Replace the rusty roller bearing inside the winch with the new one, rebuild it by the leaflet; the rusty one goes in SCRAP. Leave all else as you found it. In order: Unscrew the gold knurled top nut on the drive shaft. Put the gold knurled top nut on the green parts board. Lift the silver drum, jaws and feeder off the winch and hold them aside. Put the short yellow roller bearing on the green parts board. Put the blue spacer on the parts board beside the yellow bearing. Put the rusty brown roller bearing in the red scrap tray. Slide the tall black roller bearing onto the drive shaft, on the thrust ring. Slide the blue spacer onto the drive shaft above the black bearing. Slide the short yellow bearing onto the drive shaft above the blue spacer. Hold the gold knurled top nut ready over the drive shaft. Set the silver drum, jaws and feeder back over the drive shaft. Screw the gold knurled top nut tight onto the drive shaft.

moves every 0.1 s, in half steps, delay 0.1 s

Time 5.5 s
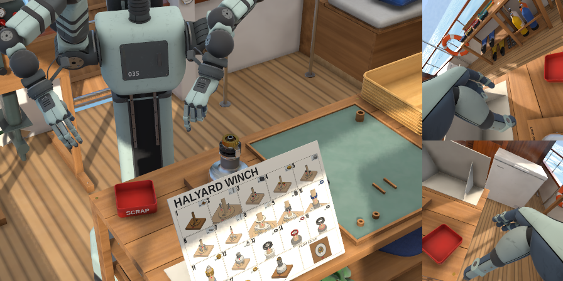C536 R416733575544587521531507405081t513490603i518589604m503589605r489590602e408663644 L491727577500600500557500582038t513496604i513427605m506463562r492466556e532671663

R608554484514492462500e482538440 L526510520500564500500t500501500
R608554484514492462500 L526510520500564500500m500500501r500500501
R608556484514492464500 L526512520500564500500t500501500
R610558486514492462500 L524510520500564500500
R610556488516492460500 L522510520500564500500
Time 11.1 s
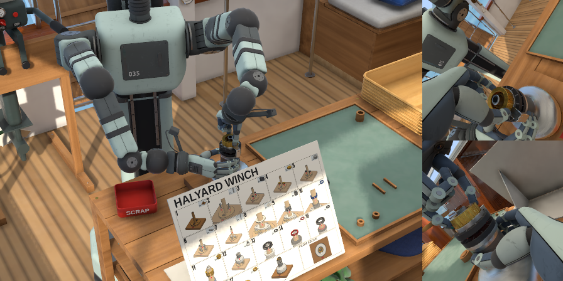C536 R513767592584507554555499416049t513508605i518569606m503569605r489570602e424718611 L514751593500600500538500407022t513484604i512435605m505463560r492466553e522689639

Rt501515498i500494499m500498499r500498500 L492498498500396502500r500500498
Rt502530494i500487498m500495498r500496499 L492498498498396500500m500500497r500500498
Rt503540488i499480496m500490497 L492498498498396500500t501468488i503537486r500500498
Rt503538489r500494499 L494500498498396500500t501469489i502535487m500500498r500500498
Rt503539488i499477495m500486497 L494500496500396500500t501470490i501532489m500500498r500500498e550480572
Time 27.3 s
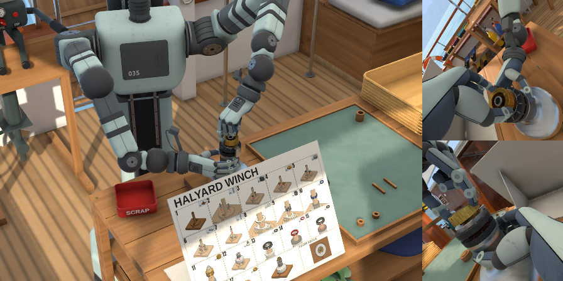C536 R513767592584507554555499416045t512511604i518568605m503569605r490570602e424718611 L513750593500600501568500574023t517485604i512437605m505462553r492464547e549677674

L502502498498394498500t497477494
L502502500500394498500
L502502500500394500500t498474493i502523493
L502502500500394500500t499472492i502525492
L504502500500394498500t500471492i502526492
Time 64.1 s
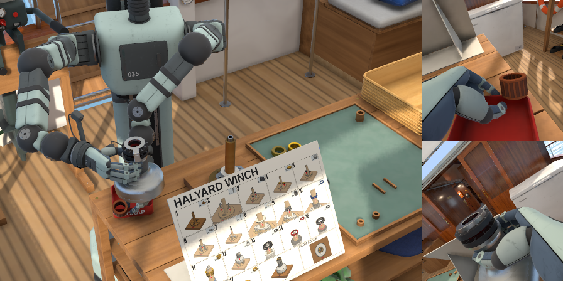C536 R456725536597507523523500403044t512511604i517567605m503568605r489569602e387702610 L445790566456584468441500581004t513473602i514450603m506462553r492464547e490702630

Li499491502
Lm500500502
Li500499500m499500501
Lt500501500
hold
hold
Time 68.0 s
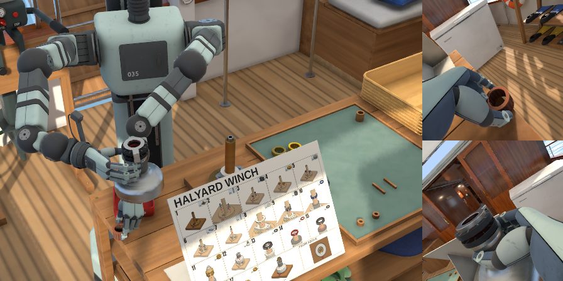C536 R456726536597507523523500403044t512511604i517567605m503568605r489569602e387702610 L440792548465593488467500594025t513487605i513436605m506464563r492466555e487714627

Lt500497499i500507499
Lt501483496i502522495m500500498r500500498
Lt503469490i504532488m500500497
Rt503538488m500488498r502493499 Lt504464487i505534486r500500498
L502494504t504464487m500500497r500500498
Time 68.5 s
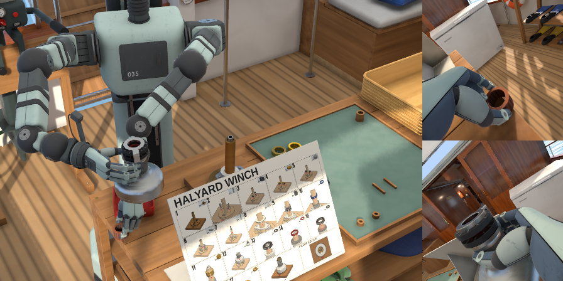C536 R456726536597507523523500403044t512511604i517567605m503568605r489569602e387702610 L440792548465593488467500594021t512485604i515440605m506464561r492466553e487714627

L502482504t503472492i501527490m500500497r500500498
L502466504t502481495i501520494r500500498
L502442506t502489498i502511498m500500497r500500498
L504428510t501492499i502508499r500500498
L508436528t500494499i501506499m500500497r500500498
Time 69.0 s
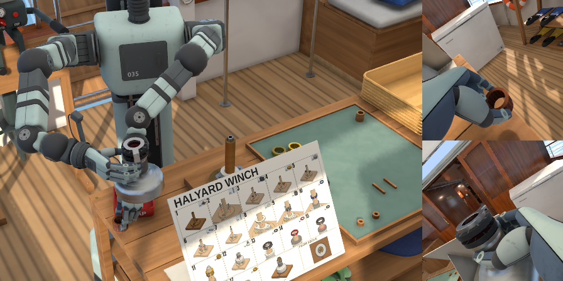C536 R456726536597507523523500403044t512511604i517567605m503568605r490569602e387702610 L440783548465593487467500594022t513486604i512439605m506464557r492466551e488709628

L510456550i500506499m500499498r500499498
L514476572t500491499
L520492586t500489498i501510498
L520500592t501487498i502511498m500500499r500499499
L518506588t501485498i502514497
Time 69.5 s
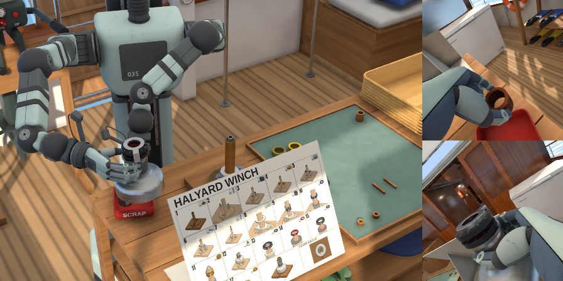C536 R456726536597507523523500403044t512511604i517567605m503568605r490569602e387702610 L444775564465593487467501594023t512486604i512439605m506463554r492465548e496694632

L514524566t501483497i502517496
Rt505538488m501487497r500494500 L510544544t501486498i502515497m500499499r500499499
L504556522t501488498i502512498
L502558508t501489498i502511498
L500544504t501490498i501510498
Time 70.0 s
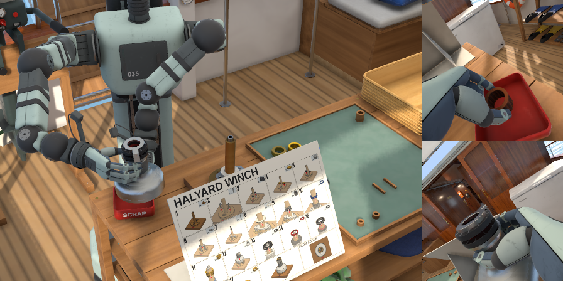C536 R456726536597507523523500403044t512511604i517567605m503568605r490569602e387702610 L446785577465593488467500595023t512485604i513439606m506462553r492463547e499694633

L502526504
L502510504
hold
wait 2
Lt500494499i500506499
L500498504500498500500t500499500i500499500
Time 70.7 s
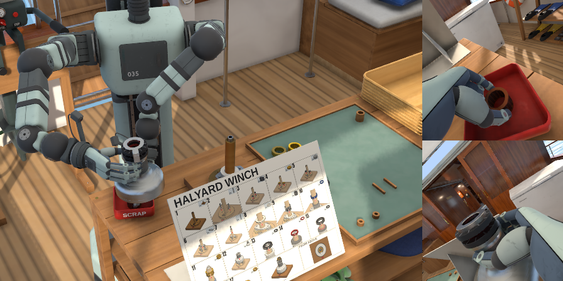C536 R456726536597507523523500403044t512511604i517567605m503568605r490569602e387702610 L446791577465593487467500595023t513486604i513439605m506462553r492463547e498698631

Lt500501500
Li500499500
L502500502t500501500
L502496502t500501500i500499500
L504482504t500505500i500495500
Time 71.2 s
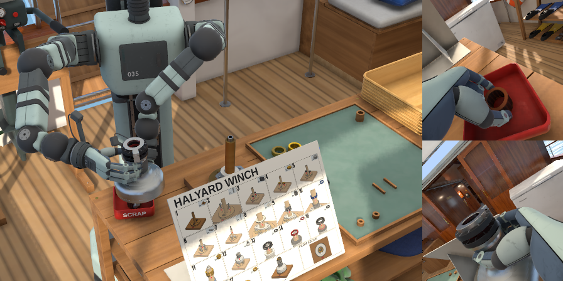C536 R456726536597507523523500403044t512511604i517567605m503568605r490569602e387702610 L446791577465593487467500594026t512487604i513437605m506462553r492463547e498698630

L504462504500500502500t500508500i500491500m500501504r500501504
L506432504t500508500i500491500m500500505e524466516
L508404504498498502500t500504500m500500505r500501504
L510386506498498504500m500500505r500501504
L510380506498498504500m500501504r500501504
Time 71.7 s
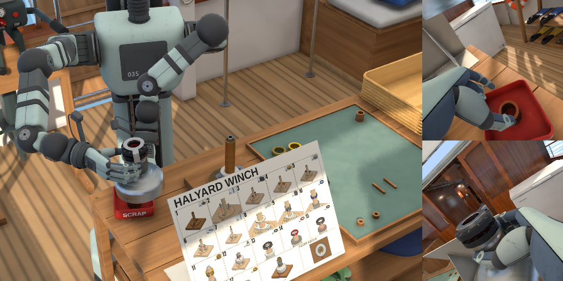C536 R456726536597507523523500403044t512511604i517567605m503568605r490569602e387702610 L447774577463592486466500594038t512495604i512427606m506462558r492464551e502690635

L514378508498498504500m500501504
L524382508498498504500r500501502
L548394510498498506500
L574416514498496510500
L600444520496494512500e602496548
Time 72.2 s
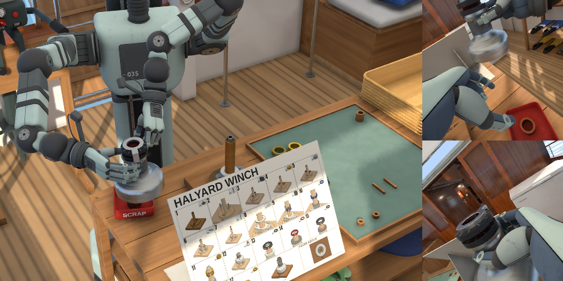C536 R455726536597507523523500403044t512511604i517567605m503568605r490569602e387702610 L456744578459590484464500593038t512495604i512427605m506463562r492466555e513674648

L616472522494494512500e612514546
L622490522494494512500e614526550
L620498522496494510500e608536556
L620500522496494510500e602548560
L618500522494494512500
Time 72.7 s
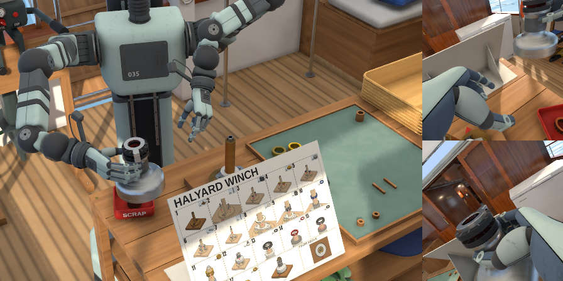C536 R456726536597507523523500403044t512511604i517567605m503568605r490569602e387702610 L487738583451584477458500591038t512495604i512427605m506463562r492466555e542677664

L618500522494492512500
L620502522496492512500
L620506522494494510500
L618514522494494510500
L616522520494494510500
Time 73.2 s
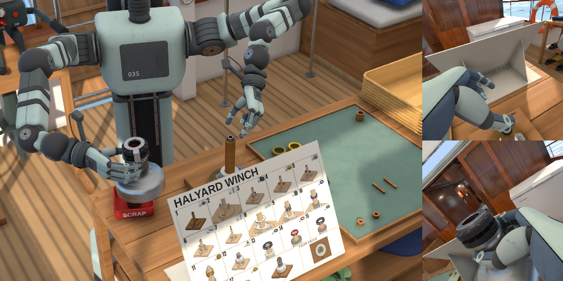C536 R456725536597507523523500403044t512511604i517567605m503568605r490569602e387702610 L520739587444577469452501588038t512495604i512427605m506463562r492466555e565695684

L614532518494494510500
L612540518494494510500
L608544520494494508500
L608546520494494508500
Rt506538488 L608548520494494508500
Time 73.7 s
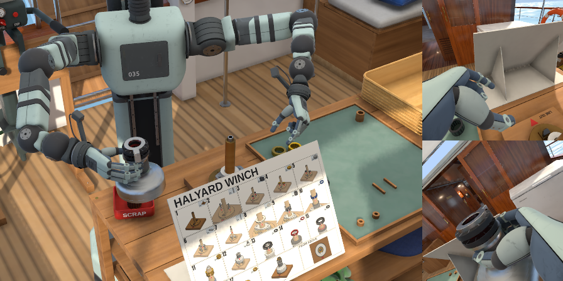C536 R456726536597507523523500403044t512511604i517567605m503568605r490569602e387702610 L551749592439570462447500585038t512495604i512427605m506463562r492466555e574717700

L608548520496494508500
L606546518496494508500
L604550518494494508500
L598558518494494508500
L576570516496494506500
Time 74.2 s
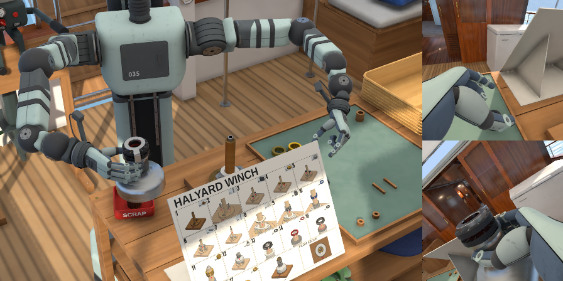C536 R456725536597507523523500403044t514511604i517567605m503568605r490568602e387702610 L581764596436562456443500582038t512495604i512427605m506463562r492466555e574727705

L550580512
L522566508498498500500
L502542504
Rt503538488r500494499 L496516504
hold
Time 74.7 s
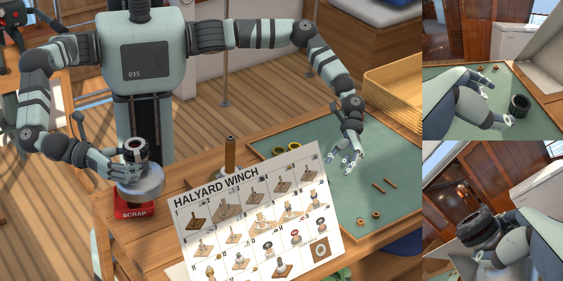C536 R456726536597507523523500403044t514511604i517567605m503568605r490568602e387702610 L591781597435560454442500581038t512495604i512427605m506463562r492466555e574725699

hold
hold
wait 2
L496496502
L494494502
hold
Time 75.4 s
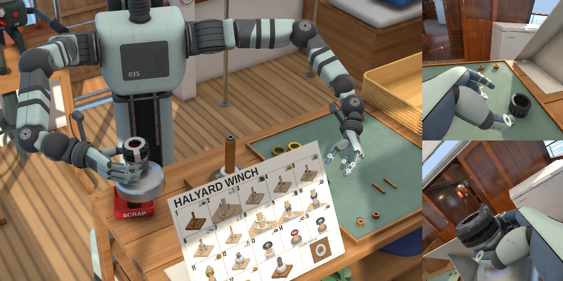C536 R456726536597507523523500403044t514511604i517567605m503568605r489568602e387702610 L591781597435560453441500581038t512495604i512427605m506463562r492466555e574725699

hold
Rt502538488 L488506498
L480518492
L466530480
L458534472
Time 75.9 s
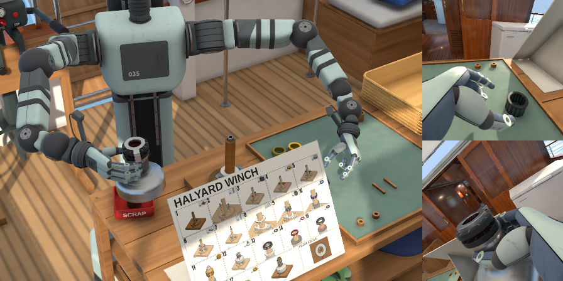C536 R456725536597507523523500403044t512511604i517567605m503568605r489569602e387702610 L588784595435560453441500581038t512495604i512427605m506463562r492466555e574725698

L460526474
L470512484
L484502494
hold
hold
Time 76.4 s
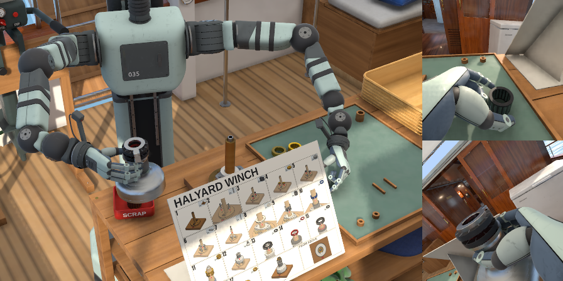C536 R456725536597507523523500403044t512511604i517567605m503568605r489569602e387702610 L581789590435560453441500581038t512495604i512427605m506463562r492466555e574725691

hold
L496496500t500498500i500501500
L496496498t500495500i500504500
Lt500491500i500508500
Lt500489500i500510500
Lt500497500i500503500
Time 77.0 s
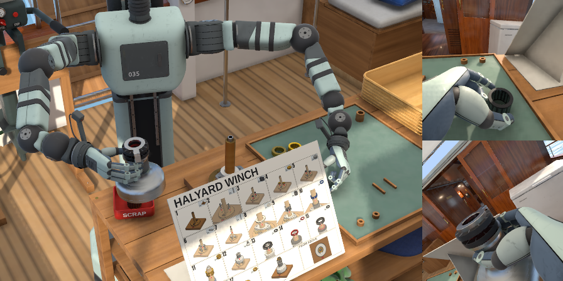C536 R456726536597507523523500403044t512511604i517567605m503568605r489569602e387702610 L580789589435560453441500581032t512491604i513430606m506463562r492466555e574725690

Lt501486498i501514498m500500499r500500499
Lt502473493i503527492m500500497r500500497
Lt504463486i505536485
Lm500500497
L498494504t504465487i506534486m500500497r500500498
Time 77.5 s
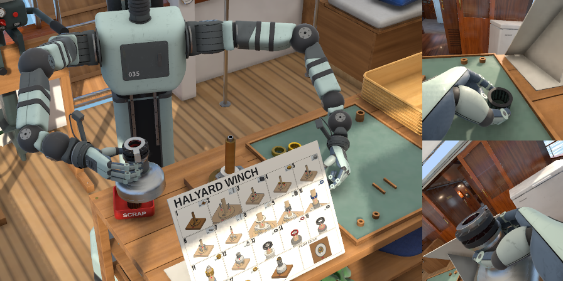C536 R456725536597507523523500403044t512511604i517567605m503568605r489569602e387702610 L581789589435560453441500581020t512483604i512438605m506463560r492466553e574725690

L496480504t503469489i504531488r500500498
L496462502t503472491i503528490m500500497r500500498
L492434504t502477494i503523494r500500498
L484408506t502483496i503517496m500500498r500500498
L464396510t502486497i501514497m500500498r500500498
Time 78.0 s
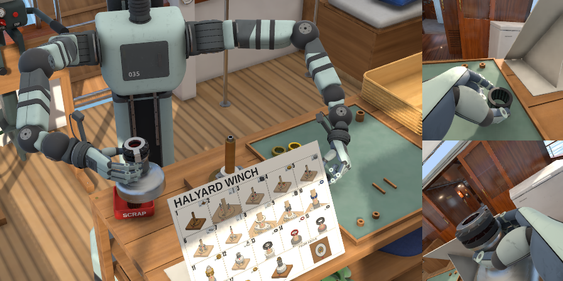C536 R456726536597507523523500403044t512511604i517567605m503568605r489569602e387702610 L580782589435560453441500581020t512483604i513438605m506463556r492466550e574723694

L444400514t502489498i502512498m500500498r500499498
L424408516t501490498i501511498
L410420518t501486497i502514497m500499499
L402428520t501481495i502519495r500499499
L398432522t502478494i503522494m500499499
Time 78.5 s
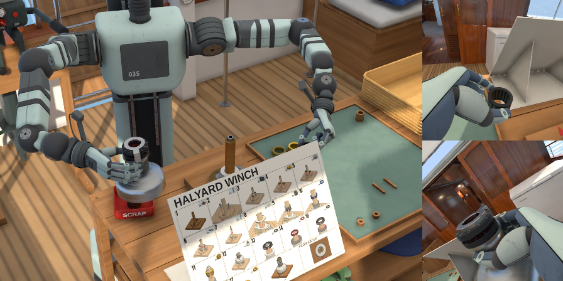C536 R456725536597507523523500403044t512511604i517567605m503568605r489569602e387702610 L564757592436560453441500581021t513484604i513437605m506463553r492465548e574728706

L392442524t502477494i503523493
L388454524t502476494
L388470524t502477494
L396484522
L424492518t503478494i502522494
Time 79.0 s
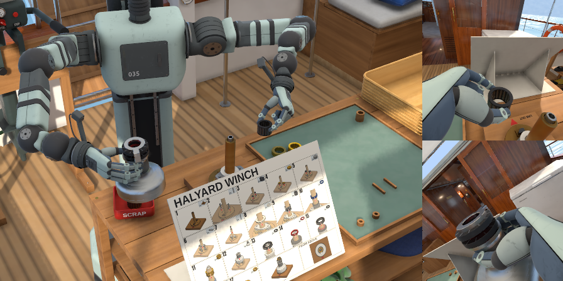C536 R456725536597507523523500403044t512511604i517567605m503568605r489569602e387702610 L535743598436560453441500581021t512483604i514438605m506462553r492464547e574724706

L452496512t503479495i502521495e500478484
Rt505538488i500479496m500487496 L476498508e500492488
Lt502480495i501520495e500496494
Lt502482496i501519495
Lt502483496i501517496
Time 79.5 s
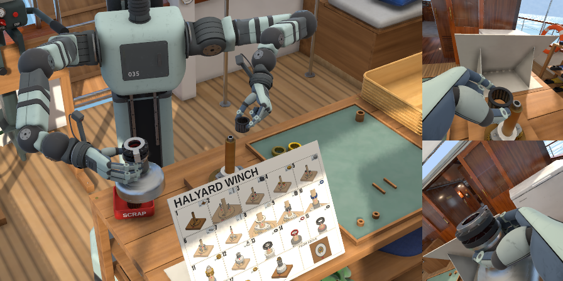C536 R456726536597507523523500403044t512511604i517567605m503568605r489569602e387702610 L523743600436560453441500581021t513483604i513438606m506462553r492464547e574719703

Lt502485497i502515497
Lt501486497i502514497
Lt501487497i502513497
L500500502
Lt501486497i502514497
L498498504t501481496i502518496
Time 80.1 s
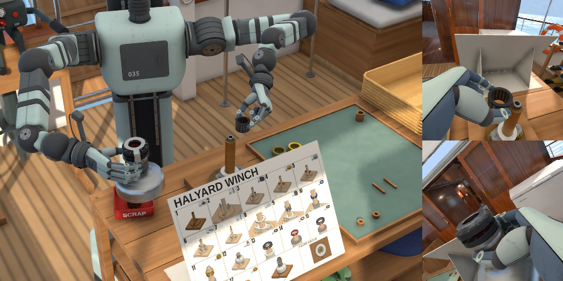C536 R456726536597507523523500403044t513511604i517567605m502568605r489569602e387702610 L524743600436560453441500581022t513484604i512438605m506462553r492464547e574719703

Lt502477494i503522494
Lt502476494i504523494
L492498500t502477494
L480498490t502478494i503522494
L468496482
L460496476t502479495i500521494
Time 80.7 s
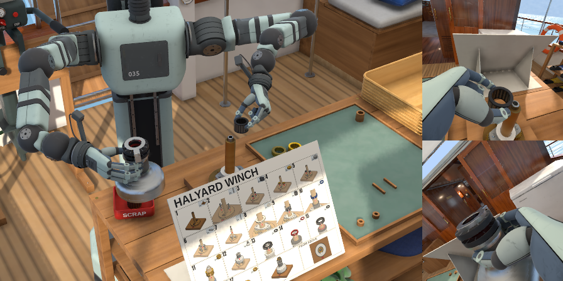C536 R456725536597507523523500403044t513511604i517567605m502568605r489569602e387702610 L522743599435560453441500581021t512483604i515438606m506462553r492464547e574717701

L464504478t502480495i501520495
L478518490t503481495i502519495
Rt503538488m501487496 L492526498t502482496i503517496
L498528504t502485497i502515497
L500536504
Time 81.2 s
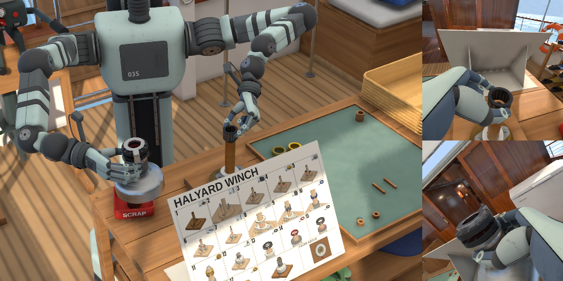C536 R456726536597507523523500403044t513511604i517567605m502568605r489569602e387702610 L515746594436560453441500581021t513483604i513438605m506462553r492464547e572709693

L500548504
L498560502
L498570502t501485497i502515497
L500572504t501486497i502514497
L500564504
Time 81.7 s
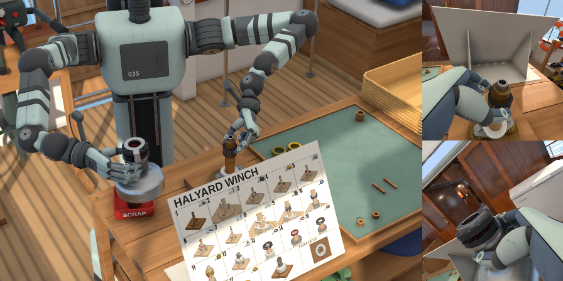C536 R456726536597507523523500403044t512511604i517567605m503568605r489569602e387702610 L515761594436560453441500581021t513484605i512437605m506462553r492464547e573714691

L500550504
L498534504t501484496i502516496
L498516502t501483496i502518496
L498506502t501482496
Lt501480495i502519495
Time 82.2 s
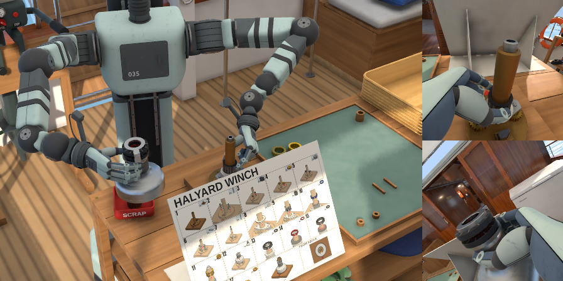C536 R456726536597507523523500403044t512511604i517567605m503568605r489569602e387702610 L515774594436560453441500581021t513484604i513438605m506462553r492464547e573718688

L500498504
hold
Lt501490498i502510498
L498498502500498500500t501500500i501500500
Lt500501500i500499500
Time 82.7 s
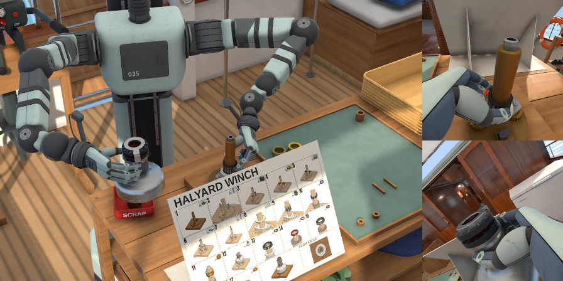C536 R456726536597507523523500403044t512511604i517567605m503568605r489569602e387702610 L515774594435560453441500581021t513484604i512438605m506462553r492464547e573719688

hold
Lt500501500i500499500
Li500499500
L506496508t500505500i500495500
L516496516t500508500i500493500m500501504r500501504
L536494530t500508500i500492500m500500505r500502506
